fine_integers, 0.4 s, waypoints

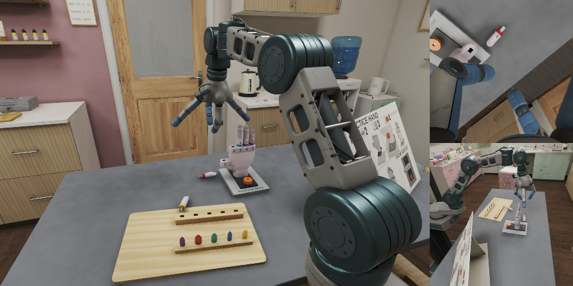R 724 112 1070, 19 3 -98, 98 2 19, 32, tips 0 -25 157, 123 0 138, 0 26 157, -124 0 138. Base. Camera 35 297 1322, 88 -25 -41, -27 -96 0
72368,11175,106993,21094,21540,2381,3205,0,-2518,15699,12334,0,13840,0,2587,15720,-12393,0,13823,0,0,0

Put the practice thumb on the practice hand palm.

72868,11875,90554,21346,22343,-676,3215,0,-2471,15700,12273,0,13883,0,2596,15716,-12333,0,13810,-2,1,0
